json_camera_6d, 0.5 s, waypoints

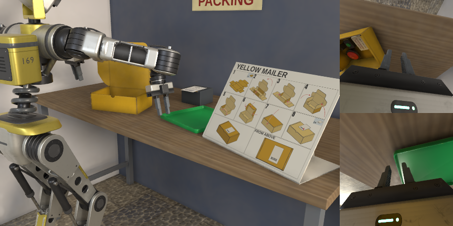R -26 -5 1408, 17 98 5, 82 -17 54, 30. L -445 -174 1623, 16 90 42, -68 -21 70, 26. Base. Camera 438, -1 -96 -29
{"right": {"position": [-0.026, -0.005, 1.408], "rotation": [-0.544, 0.055, 0.838, 0.822, -0.167, 0.544], "gripper": 0.030}, "left": {"position": [-0.445, -0.174, 1.623], "rotation": [-0.717, 0.395, -0.575, -0.679, -0.206, 0.705], "gripper": 0.026}, "base": [0.000, 0.000, 0.000]}

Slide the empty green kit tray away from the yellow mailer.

{"right": {"position": [-0.026, 0.010, 1.413], "rotation": [-0.544, 0.055, 0.837, 0.822, -0.168, 0.545], "gripper": 0.000}, "left": {"position": [-0.445, -0.174, 1.623], "rotation": [-0.714, 0.398, -0.576, -0.681, -0.205, 0.703], "gripper": 0.026}, "base": [0.000, 0.000, 0.000]}
